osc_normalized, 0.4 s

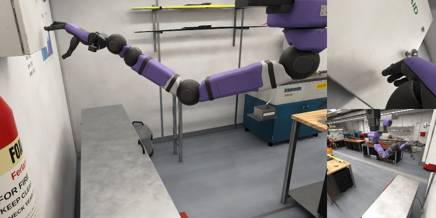R 747 -429 1570, 81 -40 -44, 39 -20 90, 93, tips 15 -10 122, 24 106 118, 4 105 123, -12 106 119, -28 102 98. Base. Camera 654 600 1617, -29 -90 -33, -95 31 -4

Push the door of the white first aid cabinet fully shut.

[-0.469, 0.127, -0.304, 0.084, 0.146, -0.076, -1.00, 0.000, 0.000, 0.000, -0.028, -0.016, 0.007, 0.000, 0.000, 0.000, 0.000, 0.000, 0.000, 0.000, 0.000, 0.000, 0.000, 0.000, 0.000]
